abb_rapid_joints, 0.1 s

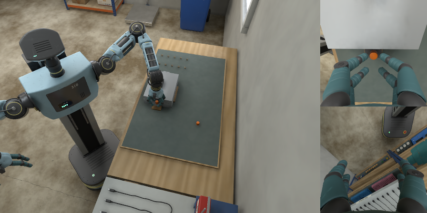R joints 48 111 -28 132 -65 97 120, 296 -370 232, 0 0 -100, 0 100 0, 112, tips 19 -66 131, 19 66 131, -19 66 131, -19 -66 131. L joints 46 113 -58 133 -84 72 61, 296 409 89, 0 0 -100, 79 61 0, 24, tips 19 21 131, 19 -20 131, -19 -19 131, -19 19 131. Torso joints 691. Base. Camera 950 -100 1135, -47 39 -80, 63 78 1
T_ROB_R: MoveAbsJ [48.4,111.4,-28.1,131.6,-64.5,96.7,119.6], vmax, fine, tool0;
T_ROB_R: g_MoveTo 111.7;
T_ROB_R: Set_thumb [18.6,-65.8,131.2];
T_ROB_R: Set_index [18.6,65.7,131.2];
T_ROB_R: Set_middle [-18.6,65.7,131.2];
T_ROB_R: Set_ring [-18.6,-65.7,131.2];
T_ROB_L: MoveAbsJ [46.2,113.4,-58.3,132.8,-84.5,72.4,60.9], vmax, fine, tool0;
T_ROB_L: g_MoveTo 24.2;
T_ROB_L: Set_thumb [18.6,20.6,131.5];
T_ROB_L: Set_index [18.6,-19.8,131.3];
T_ROB_L: Set_middle [-18.6,-18.8,131.3];
T_ROB_L: Set_ring [-18.6,19.1,131.2];
Set_torso [690.7];
Set_base [0.0,0.0,0.0];

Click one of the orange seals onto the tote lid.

T_ROB_R: MoveAbsJ [48.5,111.4,-28.2,131.7,-64.5,96.5,119.5], vmax, fine, tool0;
T_ROB_L: MoveAbsJ [45.3,112.6,-59.4,132.6,-86.0,70.9,61.4], vmax, fine, tool0;
T_ROB_L: g_MoveTo 25.3;
T_ROB_L: Set_thumb [18.6,20.4,131.4];
T_ROB_L: Set_index [18.6,-21.3,131.6];
T_ROB_L: Set_middle [-18.6,-20.1,131.6];
T_ROB_L: Set_ring [-18.6,20.5,131.4];
Set_base [0.0,0.1,0.0];
